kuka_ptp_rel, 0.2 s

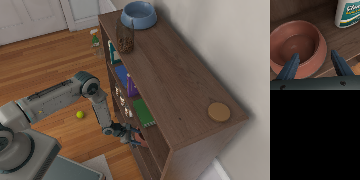R joints 22 96 -11 87 -142 45 13, 463 -372 85, 29 -71 -64, -93 -37 0, 64. Torso joints 504. Camera -38 -557 1280, 56 23 -80, 37 -93 -1

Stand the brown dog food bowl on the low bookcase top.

PTP_REL {A1 3.52, A2 2.24, A3 -1.28, A4 -6.13, A5 -2.48, A6 -5.46, A7 -0.81}
